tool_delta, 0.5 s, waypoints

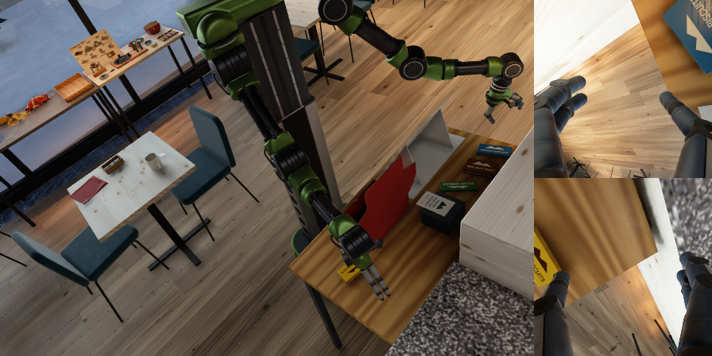R -11 1117 642, 19 96 -20, 36 -26 -90, 126, tips 0 -75 146, 12 74 147, -12 74 147. L 658 1151 1307, 35 93 11, -92 37 -13, 87, tips 0 53 145, 12 -51 146, -12 -51 146. Base. Camera 2102, -21 66 72, 95 30 0

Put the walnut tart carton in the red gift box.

R500501501500500500500i500500500 L613625473468495433501t500500500i500500500m500500500 B500500500
